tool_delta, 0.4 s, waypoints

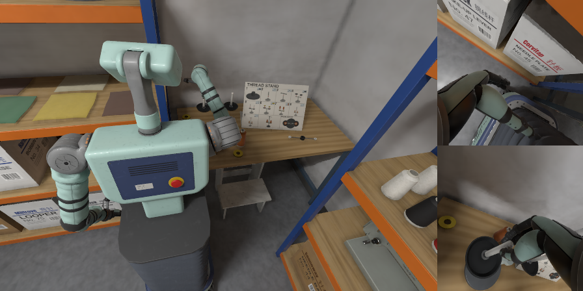R -49 634 1044, -2 100 1, 34 0 94, 5, tips 12 29 104, 20 48 105, 5 46 105. L -471 1152 569, 87 43 25, 50 -81 -32, 81, tips 13 10 103, 18 -89 104, 3 -89 105. Base. Camera 1657, 4 70 71, 100 -6 0

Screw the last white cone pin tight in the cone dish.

R502498500499498581495t502509497i499495498m500496498 L500500500500500500500 B500500500
